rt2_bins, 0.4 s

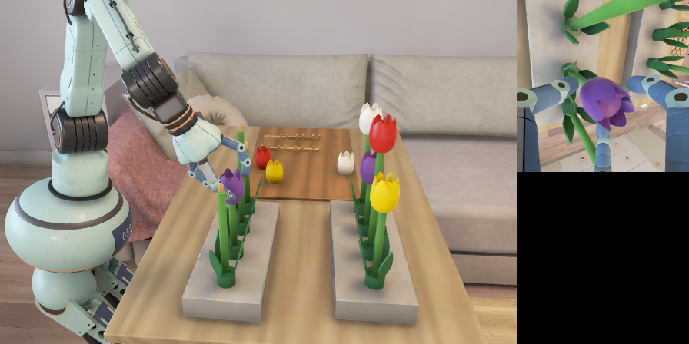R 400 -307 218, 48 16 -86, 82 -43 38, 62, tips 0 -39 146, 34 20 147, -34 20 147. Base. Camera 533 -1145 665, -8 89 -45, 100 8 -1

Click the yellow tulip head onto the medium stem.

0 125 127 139 128 128 128 133 128 126 128 130 129 128 125 129 128 128 128 128
